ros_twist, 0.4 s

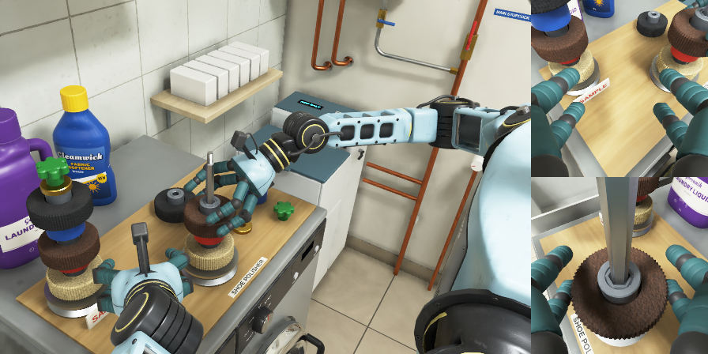R 521 -70 156, 44 75 -50, 86 -51 0, 82, tips 19 -49 131, 19 49 131, -19 51 131, -19 -51 131. L 493 119 173, 66 -56 -50, -64 -77 0, 70, tips 19 43 131, 19 -43 131, -19 -43 131, -19 43 131. Base. Camera 130 452 678, 39 -72 -57, -85 -51 7

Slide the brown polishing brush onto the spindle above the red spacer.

right_twist: {linear: {x: 0.001, y: -0.002, z: -0.008}, angular: {x: 0.00, y: 0.00, z: 0.00}}
right_gripper: {position: 0.082}
right_thumb: {thumb_x: 0.000, thumb_y: 0.000, thumb_z: 0.000}
right_index: {index_x: 0.000, index_y: 0.000, index_z: 0.000}
right_middle: {middle_x: 0.000, middle_y: -0.005, middle_z: 0.000}
right_ring: {ring_x: 0.000, ring_y: 0.003, ring_z: -0.003}
left_twist: {linear: {x: 0.000, y: 0.000, z: 0.000}, angular: {x: 0.00, y: 0.00, z: 0.00}}
left_gripper: {position: 0.069}
left_thumb: {thumb_x: 0.000, thumb_y: 0.000, thumb_z: 0.000}
left_index: {index_x: 0.000, index_y: 0.000, index_z: 0.000}
left_middle: {middle_x: 0.000, middle_y: 0.000, middle_z: 0.000}
left_ring: {ring_x: 0.000, ring_y: 0.000, ring_z: 0.000}
cmd_vel: {linear: {x: 0.000, y: 0.000}, angular: {z: 0.000}}
